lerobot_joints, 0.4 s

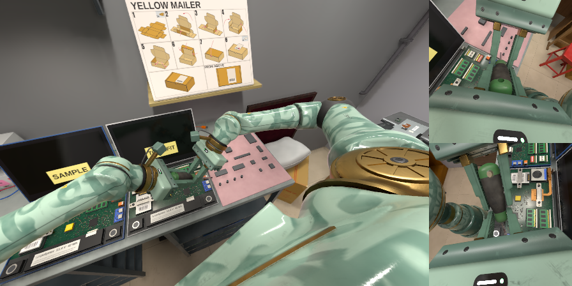R joints 65 65 -80 123 -94 55 120, 362 -139 159, 0 70 -71, 100 -1 0, 27. L joints 71 20 -85 111 85 -57 12, 362 -111 174, 0 -71 -70, -100 1 -1, 33. Torso joints 398. Base. Head -36 46. Camera 112 -48 586, 56 -41 -72, -59 -81 0
{"right_j1.pos": 64.6, "right_j2.pos": 64.9, "right_j3.pos": -79.9, "right_j4.pos": 122.8, "right_j5.pos": -93.5, "right_j6.pos": 54.5, "right_j7.pos": 120.0, "right_grip.pos": 24, "left_j1.pos": 71.1, "left_j2.pos": 20.5, "left_j3.pos": -85.2, "left_j4.pos": 110.5, "left_j5.pos": 85.1, "left_j6.pos": -57.1, "left_j7.pos": 12.5, "left_grip.pos": 30, "t1.pos": 397.9, "forward.pos": 0.0, "left.pos": 0.0, "turn_left.pos": 0.0, "pan.pos": -35.9, "tilt.pos": 46.0}

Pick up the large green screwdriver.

{"right_j1.pos": 64.6, "right_j2.pos": 64.8, "right_j3.pos": -79.9, "right_j4.pos": 122.6, "right_j5.pos": -93.3, "right_j6.pos": 54.5, "right_j7.pos": 119.7, "right_grip.pos": 44, "left_j1.pos": 71.2, "left_j2.pos": 20.6, "left_j3.pos": -85.2, "left_j4.pos": 110.7, "left_j5.pos": 85.2, "left_j6.pos": -57.2, "left_j7.pos": 12.6, "left_grip.pos": 21, "t1.pos": 397.9, "forward.pos": 0.0, "left.pos": 0.0, "turn_left.pos": 0.0, "pan.pos": -35.8, "tilt.pos": 46.0}
